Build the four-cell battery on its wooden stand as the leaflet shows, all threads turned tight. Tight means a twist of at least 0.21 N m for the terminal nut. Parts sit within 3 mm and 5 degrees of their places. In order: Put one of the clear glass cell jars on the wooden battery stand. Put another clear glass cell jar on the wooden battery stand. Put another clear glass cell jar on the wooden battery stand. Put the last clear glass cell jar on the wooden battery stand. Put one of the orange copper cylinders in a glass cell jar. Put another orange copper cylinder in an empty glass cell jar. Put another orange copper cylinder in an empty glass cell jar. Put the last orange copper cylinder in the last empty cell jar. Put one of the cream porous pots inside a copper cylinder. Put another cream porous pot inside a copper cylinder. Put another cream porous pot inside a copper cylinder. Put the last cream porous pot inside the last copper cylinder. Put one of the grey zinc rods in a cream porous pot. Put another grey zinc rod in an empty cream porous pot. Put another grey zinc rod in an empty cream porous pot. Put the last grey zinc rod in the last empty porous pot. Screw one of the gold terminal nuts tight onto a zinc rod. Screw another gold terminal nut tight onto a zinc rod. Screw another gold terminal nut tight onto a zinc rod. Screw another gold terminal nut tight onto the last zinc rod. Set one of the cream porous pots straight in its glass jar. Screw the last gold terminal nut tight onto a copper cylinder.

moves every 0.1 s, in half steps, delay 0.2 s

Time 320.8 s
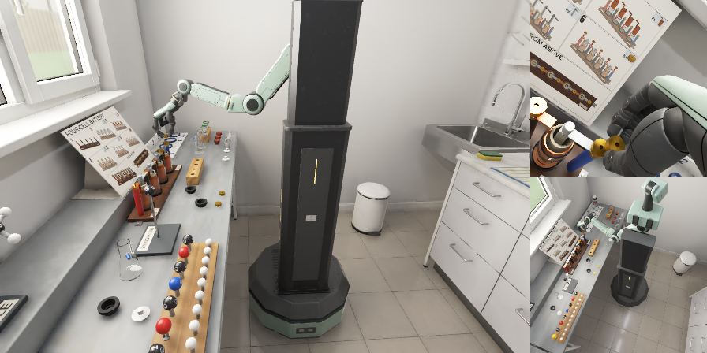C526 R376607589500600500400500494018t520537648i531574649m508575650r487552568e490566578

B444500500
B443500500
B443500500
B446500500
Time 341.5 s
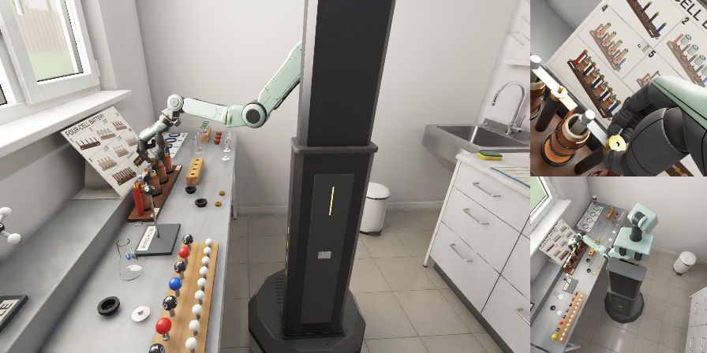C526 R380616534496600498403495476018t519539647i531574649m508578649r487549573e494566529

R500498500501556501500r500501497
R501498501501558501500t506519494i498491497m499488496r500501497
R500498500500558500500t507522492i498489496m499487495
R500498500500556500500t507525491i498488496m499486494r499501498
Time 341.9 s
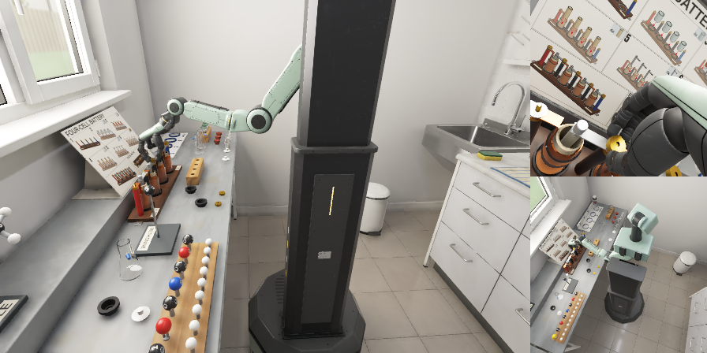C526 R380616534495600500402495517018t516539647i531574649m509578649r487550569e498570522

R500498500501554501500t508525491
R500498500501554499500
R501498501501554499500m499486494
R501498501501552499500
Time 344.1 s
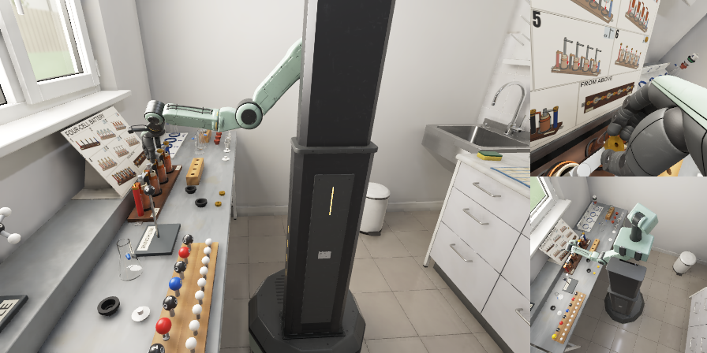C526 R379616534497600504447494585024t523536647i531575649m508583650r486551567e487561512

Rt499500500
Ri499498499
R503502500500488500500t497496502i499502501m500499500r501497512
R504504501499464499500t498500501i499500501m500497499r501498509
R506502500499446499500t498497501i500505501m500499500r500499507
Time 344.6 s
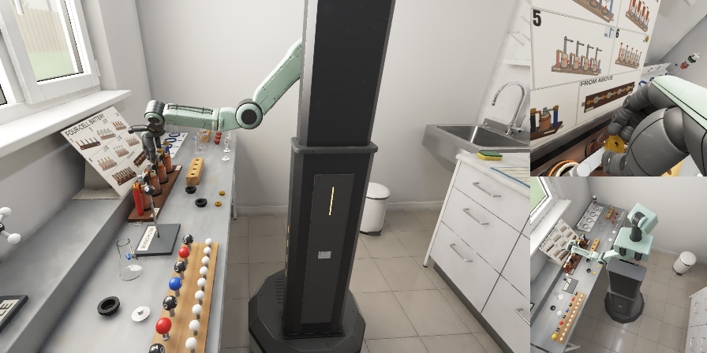C526 R379616534497600504444494583025t521535647i531576649m508581650r486550570e488562512

R504500501500440500500t499498501r500500504
R501500501500440500500i500503500
R500498500500440500500i500501500
R499498501499440501500
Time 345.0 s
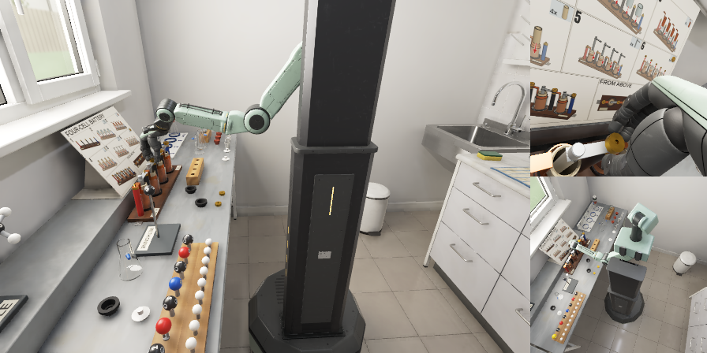C526 R380616534497600503415496552030t519532649i531581650m508580650r487548579e496568517

R501500501499440501500i500499500
R501498501499440501500
R500498503499442501500
R499498501497442500500
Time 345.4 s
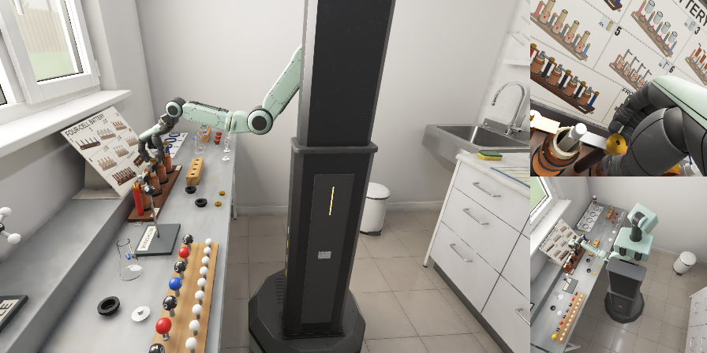C526 R380616534496600502400496509030t519531649i531581650m508581650r487549580e498569523

R499500501497448500500t500504500i500497500
R499500501499460501500t500506500i500495500
R500500500500474500500t500506500i500495500
R500496500500488500500t500505500i500495500
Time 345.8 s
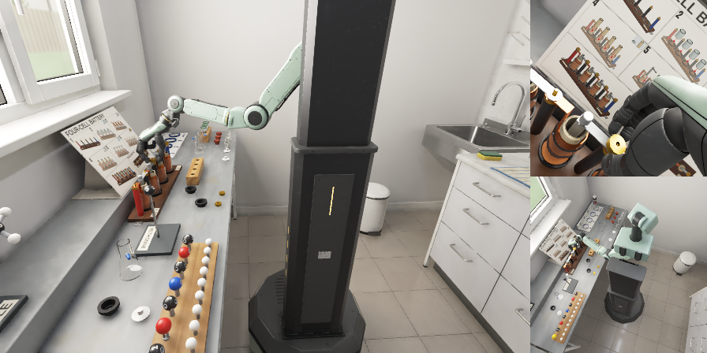C526 R380617534495600499404495471025t519535649i531578650m508581650r487549580e494566529

R500498500499504499500t500501500i500499500
R500500500499522499500t501510497i499496498m500495498r500500499
R501500499500538500500t502519494i499491497m500491497r500500496
R501498499501546501500t503527490i498487496m499488496
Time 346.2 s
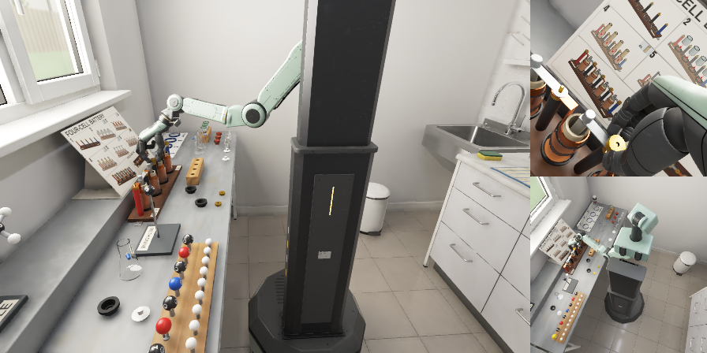C526 R380616534496600499404496473021t519537649i531576650m508579649r487549579e494566529

R500498497501548501500t505528489i498485495m499487495r500500496
R499498499500548500500t506524491i498487496m499488496r500500497
R497498500500550500500t508527490m500486495r500500497
R499498501501552501500i497489496m500486494r500501497
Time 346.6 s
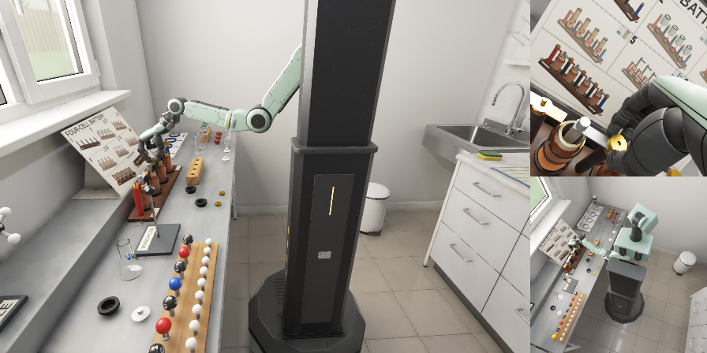C526 R380616533496600500400496508017t517540648i531572649m508579650r487549574e498569523

R500498503501552501500m499485494r500501497
R500498503501552499500r500501497
R500498506501548499500
R503498508501542499500i498491497m499480492r500501498
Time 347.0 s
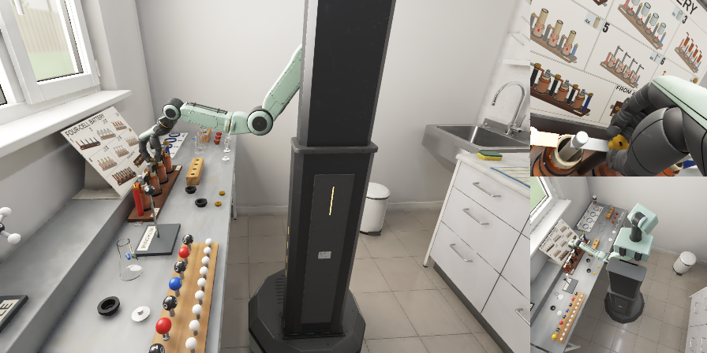C526 R379616532496600502411495545013t521543647i530569648m508581650r487550570e497569518

R504498510501532499500
Ri499494498r500501498
R507498510501506499500
hold
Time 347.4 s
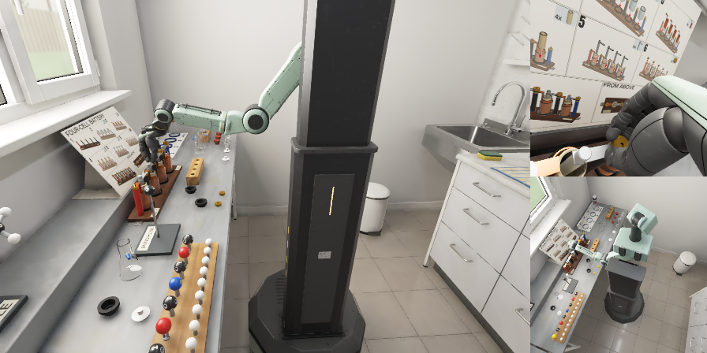C526 R379616532496600503423495563012t520542648i530567648m507581650r487551568e493567515

hold
Rt502514495i499498499m500488496
Rt500501500i500499500m500499500
Rt500499500i500501500m500501500
R508498511500502500500
Rt499500500i499501500
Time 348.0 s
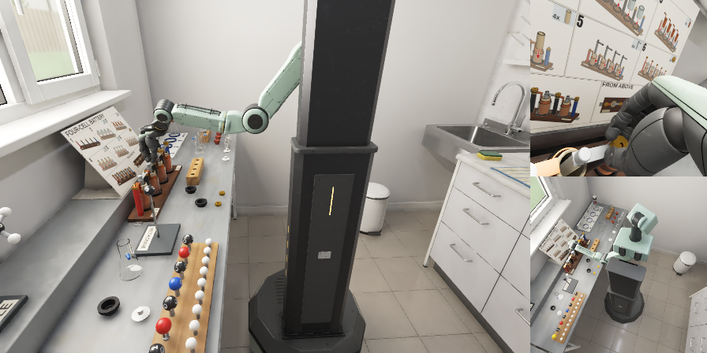C526 R379616532497600503423495564015t520541648i531568648m508582651r487551567e493567515

R506502509t499500499i499499499m500501499
Rt499497499i499501499m500504500
Rt499493500i499507500m500504500r500498506
Rt499492500i499509500m500501500r500497508
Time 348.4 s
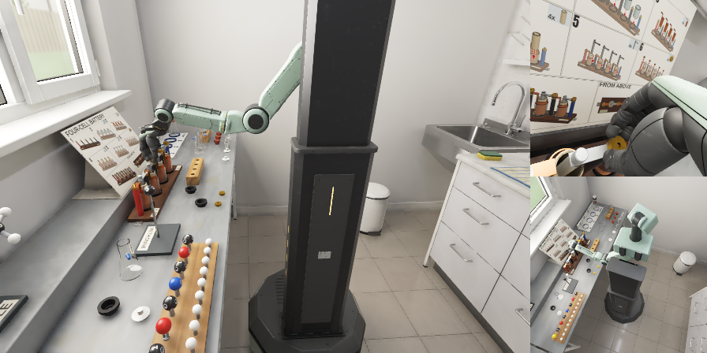C526 R379616533496600503424495564021t520538648i531572649m508584650r487551567e493567515

Rt499495501i499508501m500499500r500497508
Rt500499501m501497500r500500506
Ri500500501m501497500r500500504
R500500497m500497499
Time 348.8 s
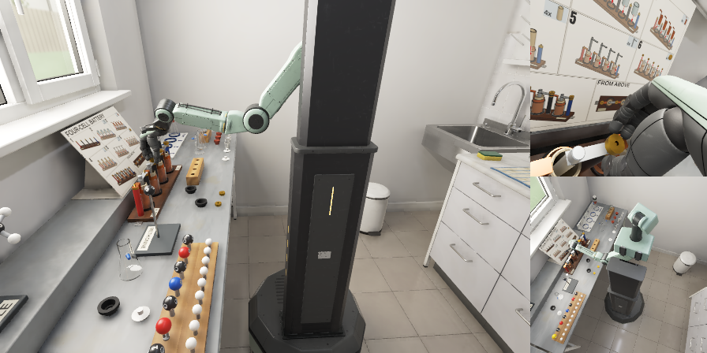C526 R380616534496600503424495564034t519531649i530582650m508584650r487548577e494567516

R500500500m500498500r500500502
hold
Rm500499500
R500500500500498500500
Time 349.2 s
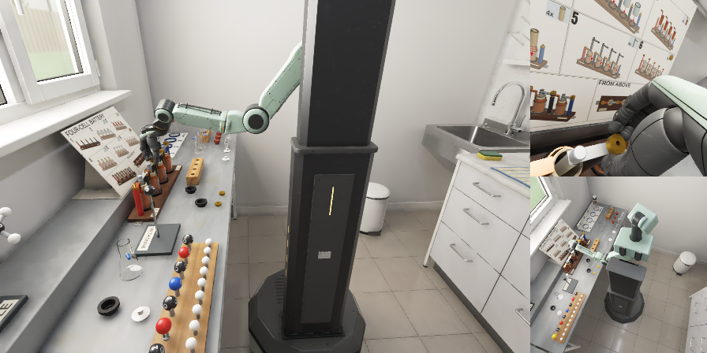C526 R380616533497600503424495564031t519531649i530581650m508581650r487548580e493567515

R501498501500478500500
R503498503500454500500
R504498504500442500500
R501498504499440501500
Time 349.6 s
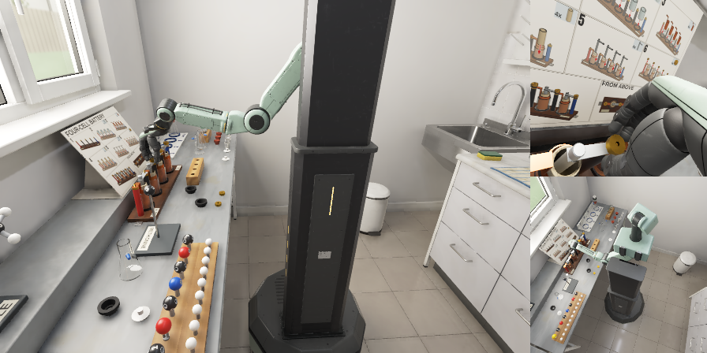C526 R380616533496600503414495550030t519531649i530581650m508581650r487548580e496568518

R500500503499442501500
R500500503499442501500
R499500501499442501500
R499498501499442501500t500502500i500499500m500499500
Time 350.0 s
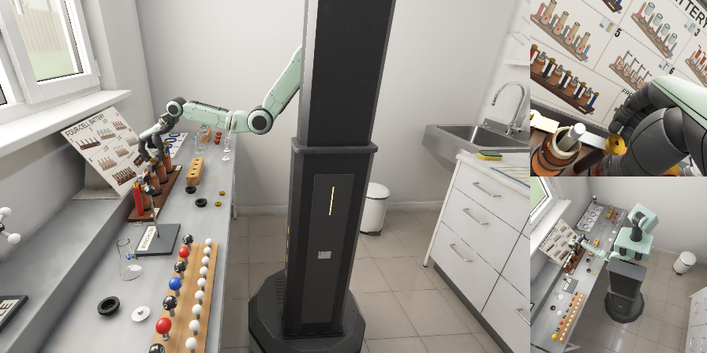C526 R380616534495600501400495507030t519531649i530581650m508581650r487548580e498569524

R501498501500450500500t500505500i500495500m500496500
R501498501499460499500t500506500i500495500m500495500
R500500500497476500500t500506500i500494500m500495500
R500500500t500505500i500499500m500501500
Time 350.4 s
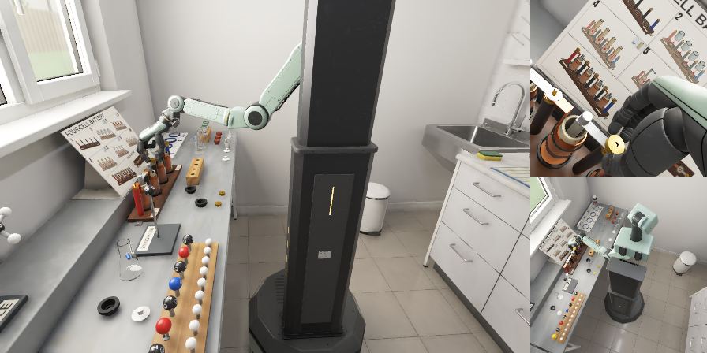C526 R380616534495600499405495470023t519536649i530577650m508578650r487548580e494566529

R503500500500510500500t501509497i500496498m500497498r500500499
R501500499500528500500t502520493i499491497m500491496r500500497
R500500497500540500500t503528489i498484495m499485494r500500496
R500498497500546500500t504528489m499485494r500500496
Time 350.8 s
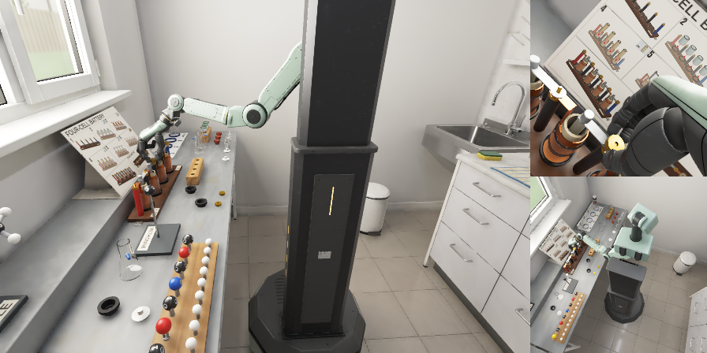C526 R380616534495600499403495476019t519539648i531576650m508577650r487548579e495567528

R499498499500548500500t506528489m499484494r500500496
R499498499500550500500r500500497
R500498500501552501500t510529490r500500497
R500498500501552501500t512528490m499483493r500501497
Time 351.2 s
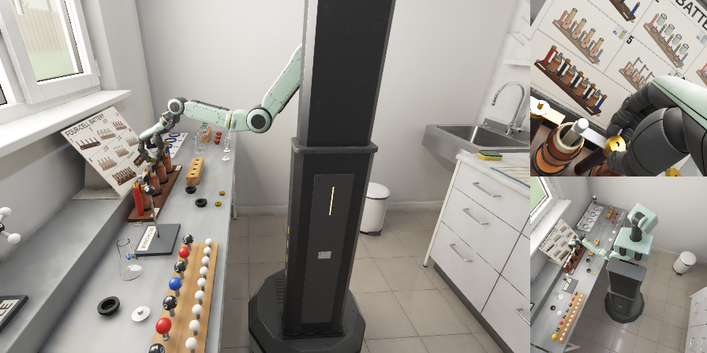C526 R380616534495600500401495511017t513539648i532573649m508578650r487548573e498570523

R500498500501552499500
R499498501501550499500t511528490r500501497
R500498503500546500500
R501498504500540500500
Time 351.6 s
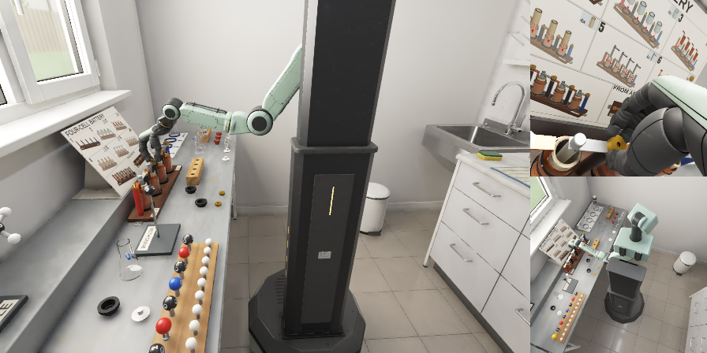C526 R379616533495600502412495547016t516539648i532571649m508578650r487549570e497569518

R503498506501528499500i497491496m499481492r500502499
hold
Rt496521491i498491497m499478490r500501499
hold
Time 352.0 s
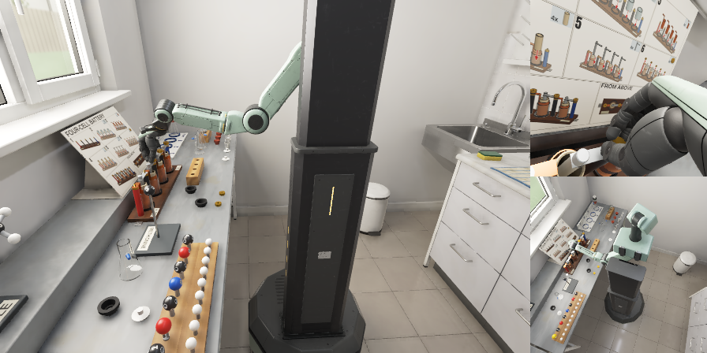C526 R378616532496600503423495564007t528547647i530568648m507578650r487551568e493567515

Rt496518493i499493498m500481492
Rt497508497i499497499m500491497
Rt500500499i500501500m499500500
Rt500500499m499501500
R508500509t499500500i499500499
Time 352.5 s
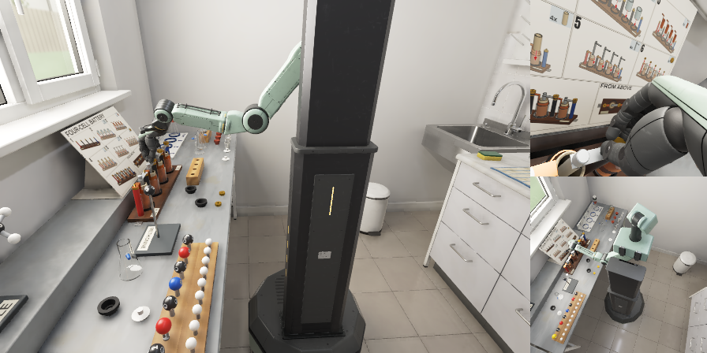C526 R378616533496600503423494564010t529545647i531569649m507579651r487551567e493567515

Ri499500499m500501500
Rt498500500i499500499m500502500
Rt496494500i499504499m500505499r500499502
Rt492490501i500506500m501503499r500499506
